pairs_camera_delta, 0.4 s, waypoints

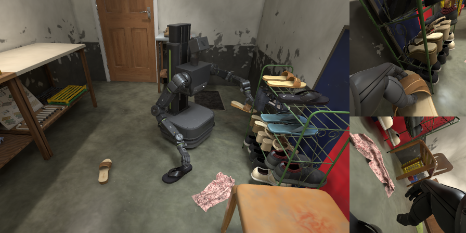R 75 353 1387, -13 99 -5, 60 4 -80, 42, tips 12 12 104, 18 67 106, 3 67 105, -11 67 102, -23 69 92. L 637 -79 1639, -25 91 32, -80 -39 46, 30, tips 14 -19 104, 17 -65 105, 3 -58 104, -10 -59 102, -23 -69 91. Base. Camera 1166, 1 -85 -53

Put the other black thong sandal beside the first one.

R: position x=-18 y=+53 z=+43 rotation rx=-0.2 ry=-1.5 rz=+2.0 grip=-1 thumb thumb_x=+0 thumb_y=+0 thumb_z=+1 index index_x=+0 index_y=+0 index_z=+0 ring ring_x=+0 ring_y=+0 ring_z=+0 little little_x=+0 little_y=+1 little_z=+0 | L: position x=+0 y=+0 z=+0 rotation rx=+0.1 ry=-0.1 rz=+0.1 grip=-14 thumb thumb_x=-1 thumb_y=-7 thumb_z=-1 index index_x=+0 index_y=+5 index_z=-1 middle middle_x=+0 middle_y=+0 middle_z=+0 ring ring_x=+0 ring_y=+3 ring_z=-1 little little_x=-1 little_y=+2 little_z=+0 | base forward=+0 left=+0 turn_left=+0.0
